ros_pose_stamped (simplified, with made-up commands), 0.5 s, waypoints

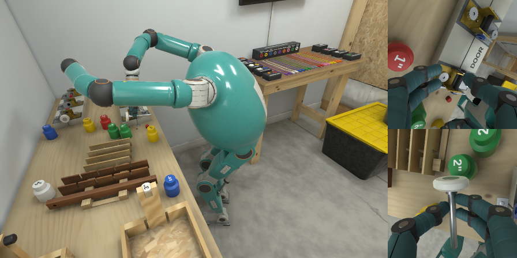R 387 170 969, 0 43 -90, 54 -76 -36, 5, tips 0 -11 145, 12 11 146, -12 11 147. L 541 84 1002, -29 -40 -87, -50 -71 49, 28, tips 0 23 145, 12 -22 146, -12 -23 147. Base. Camera -39 946 1443, 15 -80 -57, -99 -13 -7
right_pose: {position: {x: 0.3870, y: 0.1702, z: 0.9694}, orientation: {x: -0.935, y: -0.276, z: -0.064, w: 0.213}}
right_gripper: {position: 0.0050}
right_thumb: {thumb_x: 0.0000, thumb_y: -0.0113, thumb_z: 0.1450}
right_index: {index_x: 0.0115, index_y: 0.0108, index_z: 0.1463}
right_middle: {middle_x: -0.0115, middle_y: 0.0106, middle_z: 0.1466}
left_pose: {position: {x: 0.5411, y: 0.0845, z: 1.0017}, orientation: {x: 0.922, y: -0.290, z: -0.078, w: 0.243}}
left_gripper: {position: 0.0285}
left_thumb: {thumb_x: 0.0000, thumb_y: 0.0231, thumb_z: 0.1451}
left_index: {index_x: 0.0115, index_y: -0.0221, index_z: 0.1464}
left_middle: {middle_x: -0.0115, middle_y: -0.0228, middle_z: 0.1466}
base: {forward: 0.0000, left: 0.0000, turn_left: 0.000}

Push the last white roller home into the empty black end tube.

right_pose: {position: {x: 0.3835, y: 0.1715, z: 0.9616}, orientation: {x: -0.819, y: -0.559, z: -0.073, w: 0.109}}
right_gripper: {position: 0.0000}
right_thumb: {thumb_x: 0.0000, thumb_y: 0.0050, thumb_z: 0.1373}
right_index: {index_x: 0.0115, index_y: -0.0011, index_z: 0.1415}
right_middle: {middle_x: -0.0115, middle_y: -0.0032, middle_z: 0.1406}
left_pose: {position: {x: 0.5413, y: 0.0846, z: 1.0016}, orientation: {x: 0.922, y: -0.290, z: -0.078, w: 0.243}}
left_gripper: {position: 0.0287}
left_thumb: {thumb_x: 0.0000, thumb_y: 0.0232, thumb_z: 0.1451}
left_index: {index_x: 0.0115, index_y: -0.0224, index_z: 0.1464}
left_middle: {middle_x: -0.0115, middle_y: -0.0230, middle_z: 0.1468}
